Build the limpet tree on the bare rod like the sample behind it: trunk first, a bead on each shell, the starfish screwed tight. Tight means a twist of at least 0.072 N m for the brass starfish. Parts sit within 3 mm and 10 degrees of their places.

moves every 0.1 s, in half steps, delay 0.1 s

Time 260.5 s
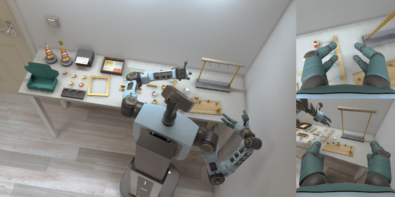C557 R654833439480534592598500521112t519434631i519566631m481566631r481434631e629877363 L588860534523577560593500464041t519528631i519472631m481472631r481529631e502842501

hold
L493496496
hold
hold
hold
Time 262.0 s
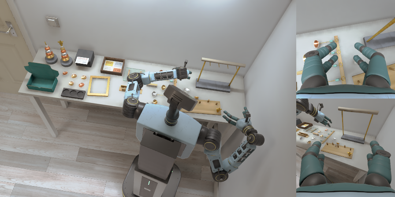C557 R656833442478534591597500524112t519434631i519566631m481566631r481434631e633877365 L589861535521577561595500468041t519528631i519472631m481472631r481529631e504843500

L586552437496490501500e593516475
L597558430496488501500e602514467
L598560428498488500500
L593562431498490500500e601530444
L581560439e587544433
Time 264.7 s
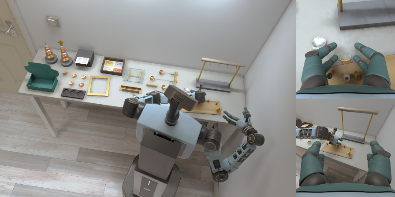C557 R656833442478534591597500524112t519434631i519566631m481566631r481434631e633877365 L619894513515578560597500476041t519528631i519472631m481472631r481529631e534860477

hold
Lt500495500i500504500m500505500r500495500
Lt500495500i500504500m500505500r500495500
Li500504500r500495500
Lt500499500i500501500m500501500r500499500
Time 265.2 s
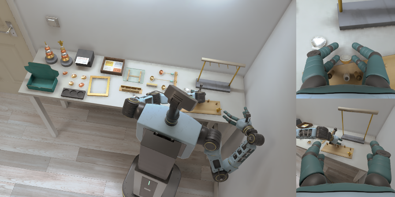C557 R656833442478534591597500524112t519434631i519566631m481566631r481434631e633877365 L619894513515578560597500476028t519521631i519477631m481477631r481523631e534860477

Lt500498499i500504499m500505498r500495498
Lt500494498i500509498m500511497r500489497
Lt500491497i500514496m500516495r500484495
Lt500492497i500512496m500516495r500484495
Lt500505502i500495502m500501500r500499500
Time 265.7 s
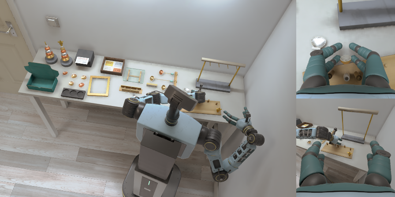C557 R656833442478534591597500524112t519434631i519566631m481566631r481434631e633877365 L619894513515578560597500476008t519513628i519489628m481479631r481521631e534860477

Lr500499500
Lr500498500
Lr500497500
L498488500m500503500r500496500
L498476500498500500500
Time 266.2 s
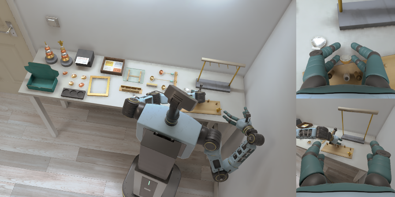C557 R656833442478534591597500524112t519434631i519566631m481566631r481434631e633877365 L619894513515578560597500476024t519520631i519480631m481478631r481522632e534860477

L498456500491500502500m500504500
L498440500483500505500r500495499
L497430493474500507500m500505499
L495428483466500508500
L489446461459502510500m500506498r500495498
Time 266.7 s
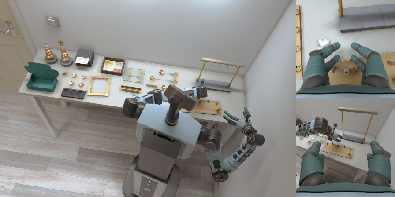C557 R656833442478534591597500524112t519434631i519566631m481566631r481434631e633877365 L619885512513584553597500476024t519520631i519480631m481478632r481522632e536857478

L487468444455504511500r500494498
L483488429453504513500m500506498e520490490
L483498423453504513500m500506498e519494487
L481504421453502513500m500507498r500494498e514496489
L481508421453502513500r500493498e511494494
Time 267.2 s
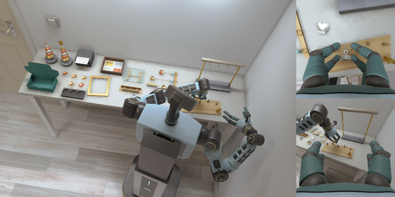C557 R656833442478534591597500524112t519434631i519566631m481566631r481434631e633877365 L616880499506597522596500474024t519520631i519480631m481478631r481522631e541854477

L482516427455502511500m500507498e506494499
L483528440461502511500e501494504
L488540457469502510500m500508498e497496505
L491550474478500508500r500492498e494498509
L494552487485500505500e493500507
